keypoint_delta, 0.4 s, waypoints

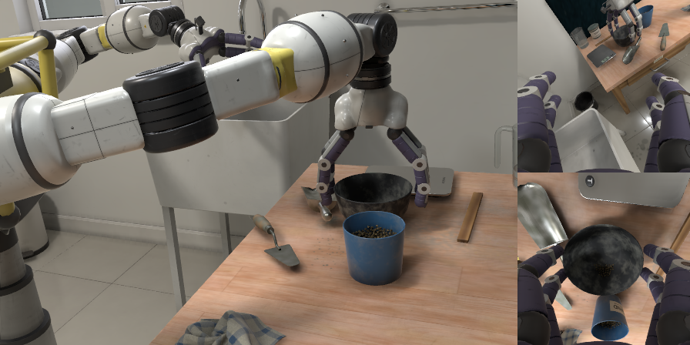R 200 511 1142, 0 100 0, 97 0 -25, 172, tips 30 -99 235, 29 99 235, -29 99 235, -29 -99 235. L -70 336 1612, 68 49 -54, -73 37 -57, 202, tips 29 117 235, 29 -117 235, -29 -117 235, -29 117 234. Camera 583, -4 36 93, 100 10 0

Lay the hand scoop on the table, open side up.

R500443501t500500500i500500500m500500500r500500500 L500500500i500500500m500500500
